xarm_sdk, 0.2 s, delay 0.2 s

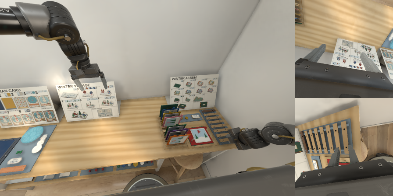R 316 -576 65, 32 -25 -91, -95 -10 -30, 27. L 562 219 379, 0 0 -100, 0 100 0, 110. Base. Camera 130 -10 712, 69 -9 -72, -13 -99 0
right.set_servo_cartesian([316.4, -576.3, 65.3, -161.6, -15.6, -89.4])
right.set_gripper_position(206)
left.set_servo_cartesian([562.3, 219.4, 379.3, 180.0, 0.0, -180.0])
left.set_gripper_position(850)
base.move(0.0, 0.0, 0.0)

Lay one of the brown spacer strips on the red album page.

right.set_servo_cartesian([326.8, -602.1, 53.6, -178.2, -18.1, -90.1])
left.set_servo_cartesian([562.3, 219.3, 379.3, 180.0, 0.0, -180.0])
base.move(-0.1, 0.0, 0.0)
